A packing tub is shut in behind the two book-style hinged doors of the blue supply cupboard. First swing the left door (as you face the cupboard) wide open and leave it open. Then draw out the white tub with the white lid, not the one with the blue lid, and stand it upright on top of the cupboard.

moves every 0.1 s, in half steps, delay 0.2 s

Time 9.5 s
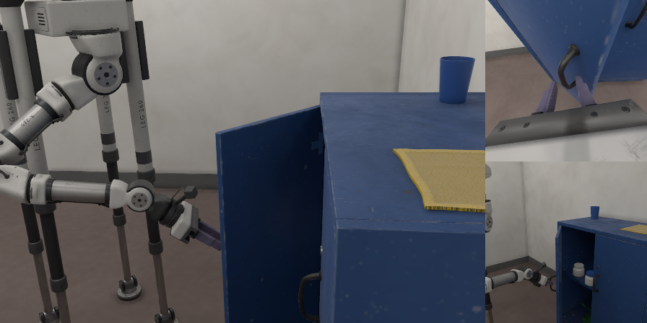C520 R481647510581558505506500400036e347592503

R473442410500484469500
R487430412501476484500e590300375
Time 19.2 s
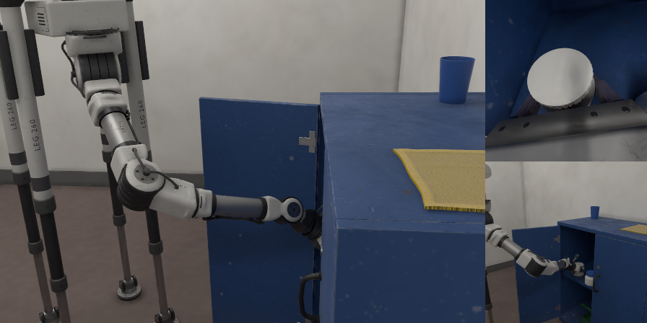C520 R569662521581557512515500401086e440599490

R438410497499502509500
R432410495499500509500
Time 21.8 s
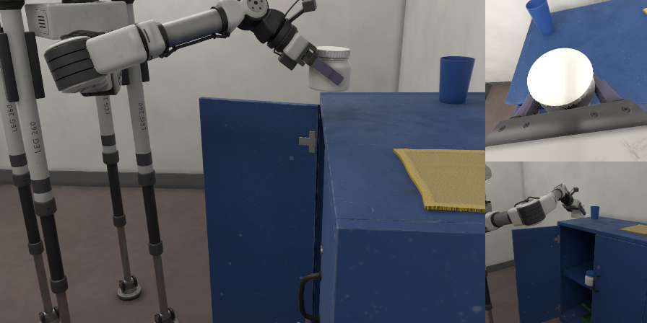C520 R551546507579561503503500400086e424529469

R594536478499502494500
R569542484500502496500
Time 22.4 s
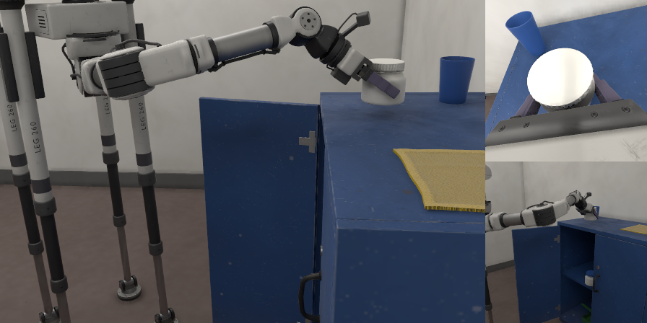C520 R577554501581558501501500400086e444535475

hold
hold
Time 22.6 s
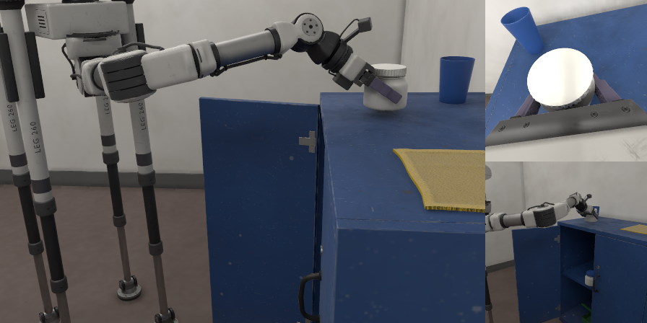C520 R578556501582558500501500400086e444536475

R498504499
R498508499
R500512500
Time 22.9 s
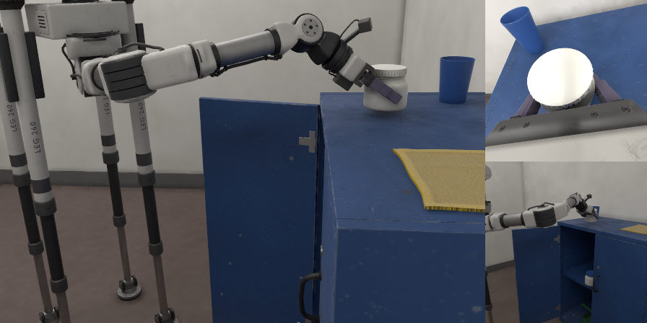C520 R578556501582558500501500400086e444536475

R500512500
R500512500
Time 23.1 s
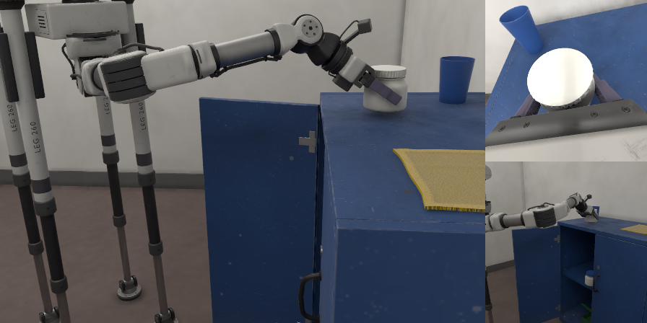C520 R578556501582558500501500400086e444537475

R500512500
R500512500
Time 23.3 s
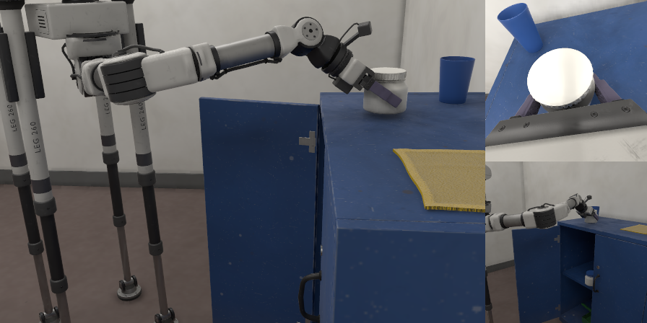C520 R578558501582558500501500400086e444537475

R500512500
R500514500
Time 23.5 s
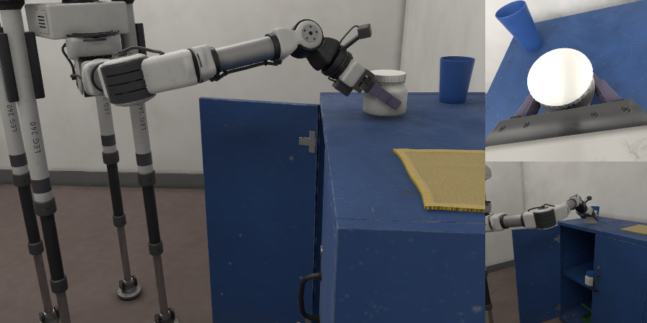C520 R578559501582558500501500400086e444538475

R500500500
hold
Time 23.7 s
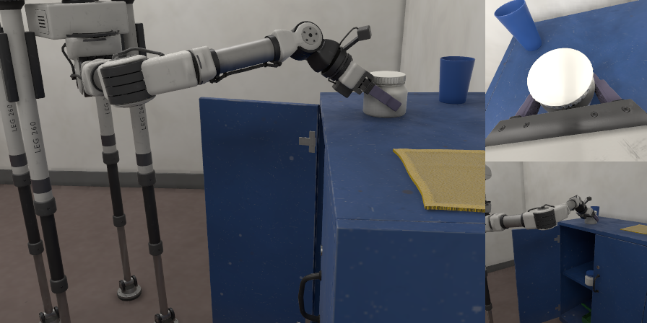C520 R578559501582557500501500400086e444538474

hold
hold
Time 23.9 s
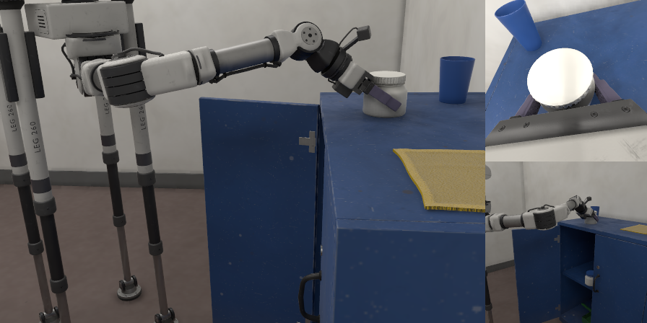C520 R578559501582557500500500400086e444538474

hold
hold
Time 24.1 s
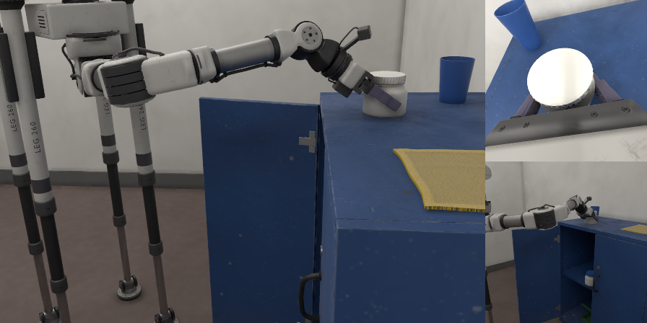C520 R578559501582558500501500400086e444538475

R500500500500500500524
hold
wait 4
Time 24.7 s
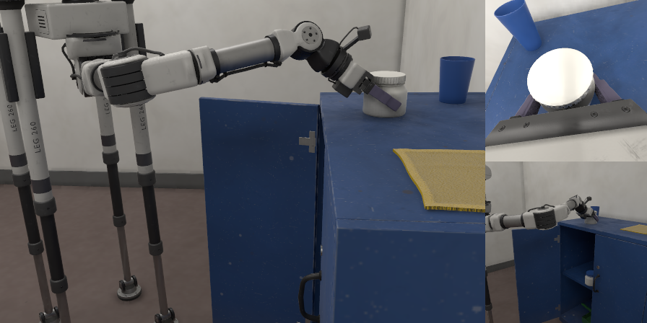C520 R578559501582558500501500400091e444538475

R494496499
R481488500
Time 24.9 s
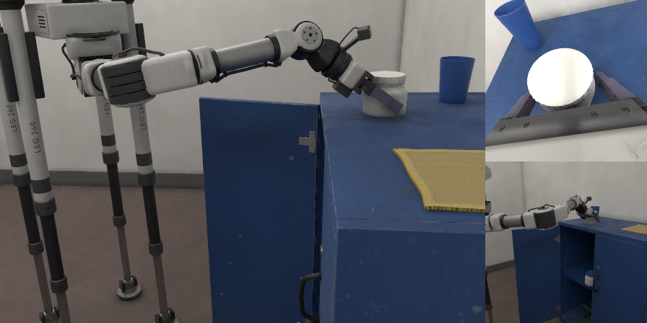C520 R578559501582558500501500400110e444538475

R465474499
R446462499
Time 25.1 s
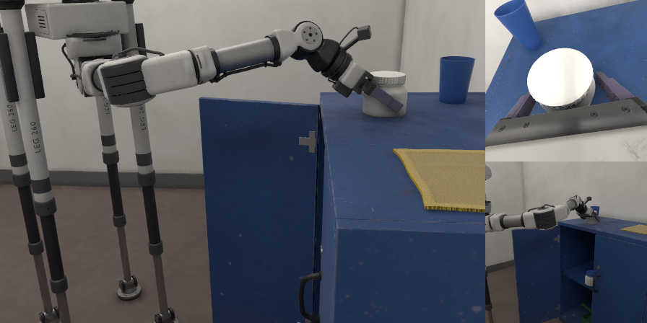C520 R577559501582558500501500400110e444538474

R433452498
R425446500
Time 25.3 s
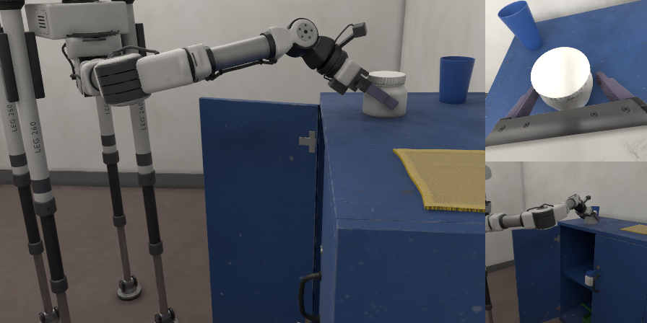C520 R574557501582557500501500400110e441537473

R425448500
R429452501
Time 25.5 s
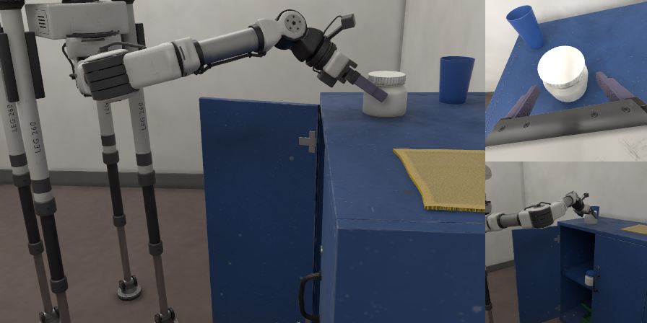C520 R567552501582557500500500400110e435535471

R443462500
R460472501
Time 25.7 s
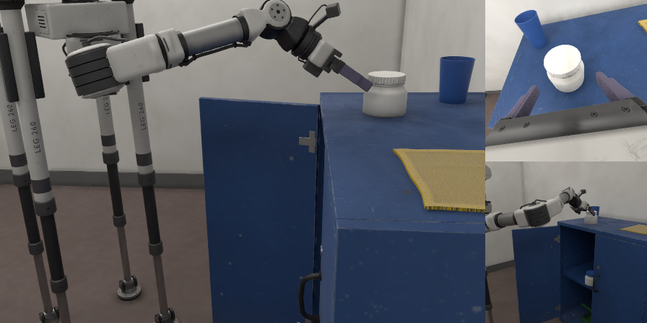C520 R560547501582557500500500400110e429532470

R476484501
R488492500
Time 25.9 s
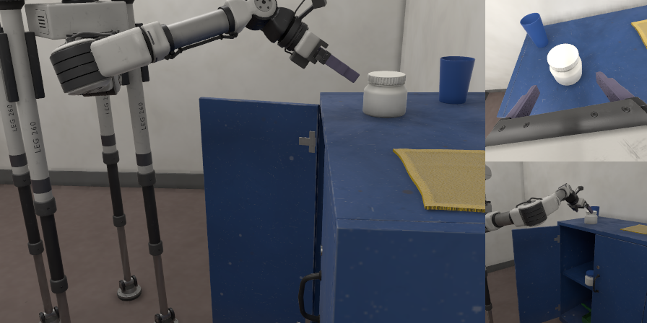C520 R553542501582557500500500400110e424530469

hold
hold
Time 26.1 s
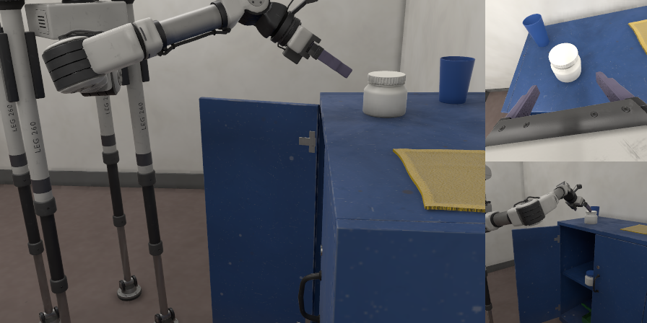C520 R550540501582557500500500400110e421529469

hold
hold
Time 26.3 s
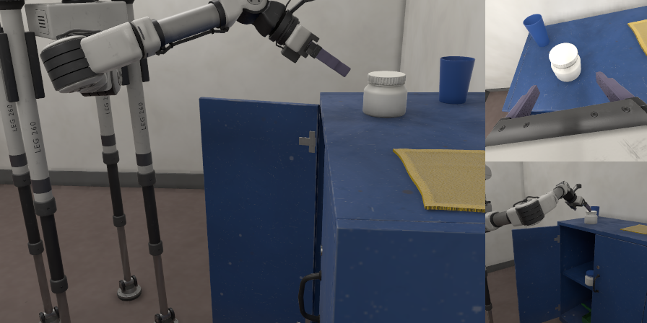C520 R550540501582557500500500400110e421529469

hold
hold
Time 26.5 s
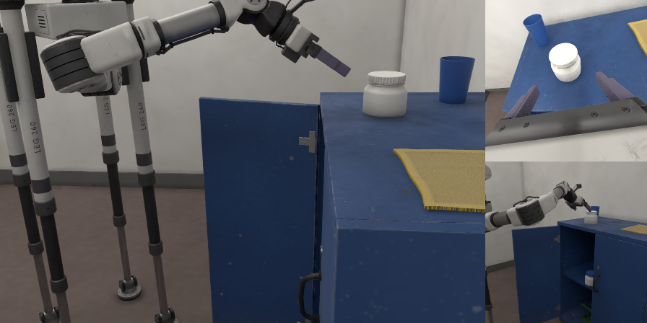C520 R550540501582557500501500400110e421529469

hold
hold
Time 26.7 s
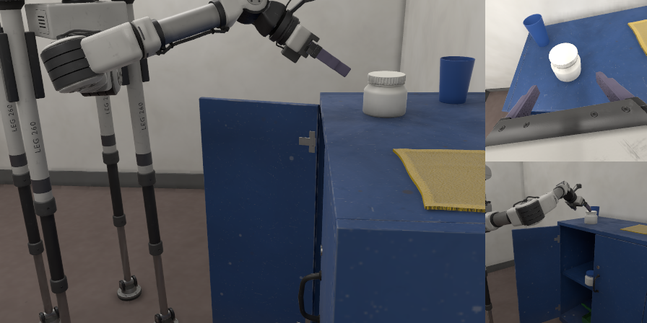C520 R550540501582557500501500400110e421529469

hold
hold
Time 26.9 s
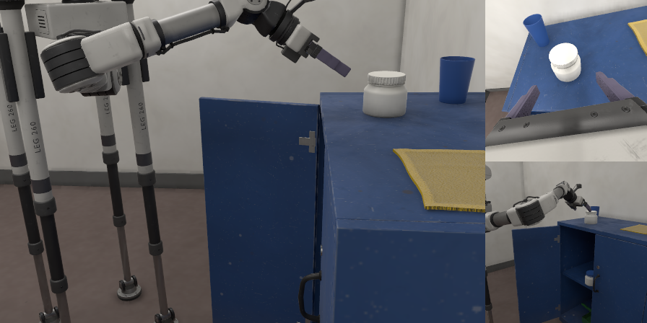C520 R550540501582557500501500400110e421529469

done
